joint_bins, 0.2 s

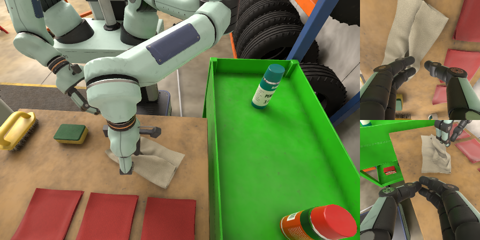R joints -61 55 -44 133 109 58 -78, 478 115 871, 30 64 -71, 91 -42 0, 0, tips 0 -8 174, 15 7 177, -15 7 177. L joints 44 68 74 87 132 -99 78, 665 260 869, 4 -13 -99, 99 15 2, 21, tips 0 22 177, 15 -21 179, -15 -22 178. Torso joints 491. Camera 872 433 1345, -60 -6 -80, -8 100 -2

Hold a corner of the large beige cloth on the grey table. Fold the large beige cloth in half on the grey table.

128 128 128 128 128 128 128 0 128 128 128 128 128 128 128 128 128 126 129 129 127 124 123 106 16 128 125 128 128 131 128 128 131 128 128
